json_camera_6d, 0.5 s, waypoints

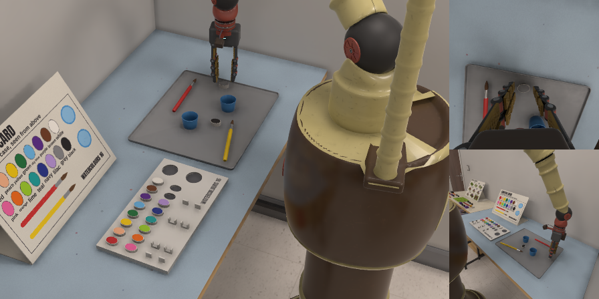R -1 -242 2177, -1 76 65, 99 11 -12, 42. Base. Camera 1284, 1 -76 -65
{"arm": {"position": [-0.001, -0.242, 2.177], "rotation": [0.165, -0.638, 0.752, 0.986, 0.114, -0.119], "gripper": 0.042}, "base": [0.000, 0.000, 0.000]}

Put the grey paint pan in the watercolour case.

{"arm": {"position": [-0.001, -0.239, 2.177], "rotation": [0.165, -0.638, 0.752, 0.986, 0.114, -0.119], "gripper": 0.042}, "base": [0.000, 0.000, 0.000]}
